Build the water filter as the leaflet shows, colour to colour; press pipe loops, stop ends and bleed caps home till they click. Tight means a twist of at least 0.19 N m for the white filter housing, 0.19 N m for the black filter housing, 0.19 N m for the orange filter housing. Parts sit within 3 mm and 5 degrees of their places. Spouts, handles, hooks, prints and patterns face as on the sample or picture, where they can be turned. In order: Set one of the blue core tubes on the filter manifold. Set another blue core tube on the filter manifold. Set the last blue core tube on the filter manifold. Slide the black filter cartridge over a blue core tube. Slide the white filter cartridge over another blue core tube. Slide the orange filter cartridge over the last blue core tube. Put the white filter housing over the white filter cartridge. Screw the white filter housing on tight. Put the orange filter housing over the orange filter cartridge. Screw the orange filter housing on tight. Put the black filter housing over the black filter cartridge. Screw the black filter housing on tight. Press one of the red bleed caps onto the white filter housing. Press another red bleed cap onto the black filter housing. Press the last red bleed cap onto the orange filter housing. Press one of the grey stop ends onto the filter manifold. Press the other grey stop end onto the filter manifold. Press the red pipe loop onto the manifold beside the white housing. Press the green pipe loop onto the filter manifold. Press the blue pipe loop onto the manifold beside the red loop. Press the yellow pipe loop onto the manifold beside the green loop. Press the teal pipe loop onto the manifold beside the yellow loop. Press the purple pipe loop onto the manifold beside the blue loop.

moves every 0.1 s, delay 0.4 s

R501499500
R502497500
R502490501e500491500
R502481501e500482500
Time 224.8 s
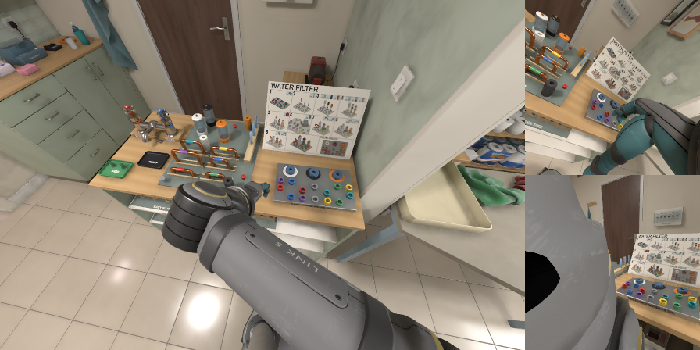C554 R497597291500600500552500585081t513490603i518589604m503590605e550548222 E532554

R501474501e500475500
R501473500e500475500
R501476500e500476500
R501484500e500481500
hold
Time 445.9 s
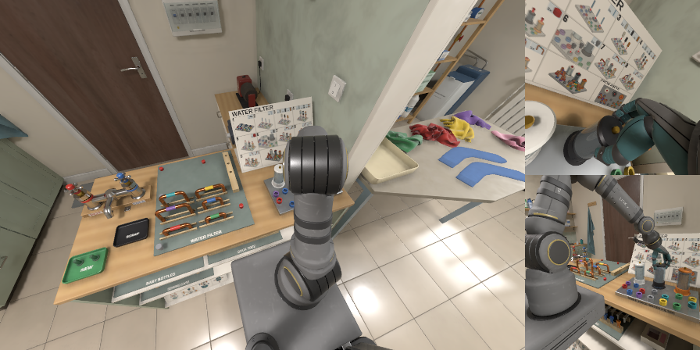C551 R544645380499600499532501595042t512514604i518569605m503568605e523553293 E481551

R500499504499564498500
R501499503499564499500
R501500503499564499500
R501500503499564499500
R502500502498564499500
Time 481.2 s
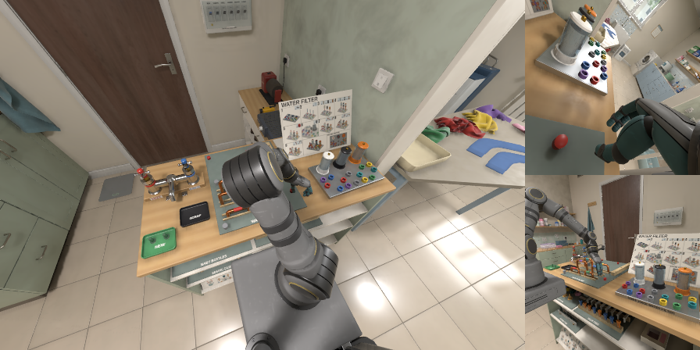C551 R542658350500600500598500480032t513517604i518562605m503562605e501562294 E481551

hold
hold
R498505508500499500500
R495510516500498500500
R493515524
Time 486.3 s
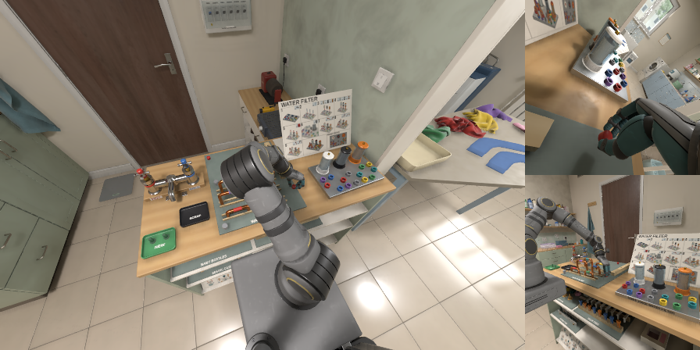C551 R540663364500600500600500492012t513525605i518550605m503550605e497569303 E481551

R531475523501478500500
R531476523500479500500
R532476524500479500500
R532477524500478500500
R532478524500478500500
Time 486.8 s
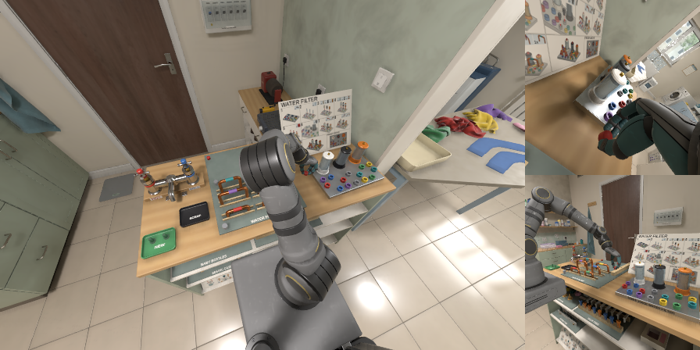C551 R553650374500600500596500526012t513525605i518550605m503550605e507562301 E481551

R532480523501479499500
R530483522501481499500
R526489518501484500500
R519497514500487500500i499493498
R512501509500491500500
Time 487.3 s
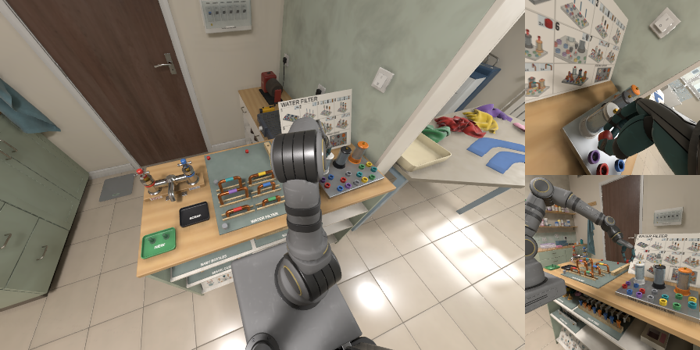C551 R567639385500600499582501558012t513525605i518550605m503550605e521558302 E481551

R505502505
hold
hold
R500500500
hold
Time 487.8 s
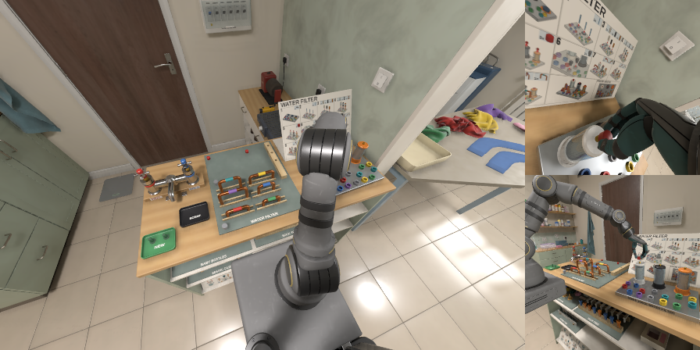C551 R578635393500600500565500576012t513525605i518550605m503550605e532559305 E481551

R500501500
R500503501501500501500
R501505501
R501505501501500501500
R501506500
R500506500
R500507500
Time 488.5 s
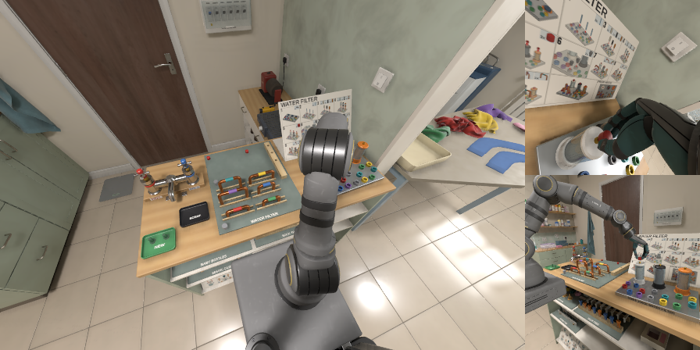C551 R578636393500600500565500576013t513525605i518550605m503550605e532559306 E481551

R500506501
R500505500
hold
hold
hold
